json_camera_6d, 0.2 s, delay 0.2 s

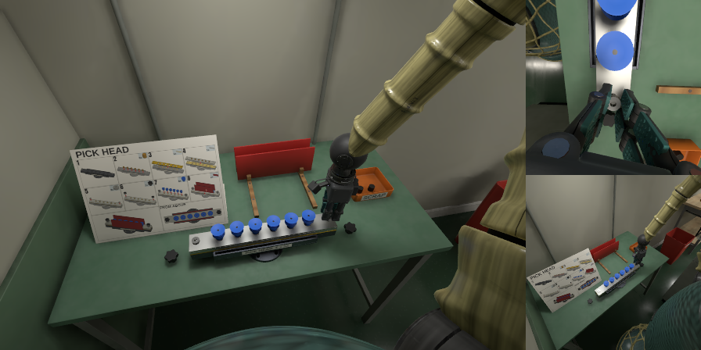R 202 111 762, 0 72 69, 7 -69 72, 17. Base. Head -22 44. Camera 1577, 0 -72 -70
{"arm": {"position": [0.202, 0.111, 0.762], "rotation": [-0.998, -0.048, 0.049, 0.068, -0.692, 0.719], "gripper": 0.017}, "base": [0.000, 0.000, 0.000], "head": [-0.384, 0.768]}

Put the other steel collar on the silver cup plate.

{"arm": {"position": [0.202, 0.113, 0.763], "rotation": [-0.998, -0.047, 0.049, 0.068, -0.693, 0.717], "gripper": 0.000}, "base": [0.000, 0.000, 0.000], "head": [-0.384, 0.768]}
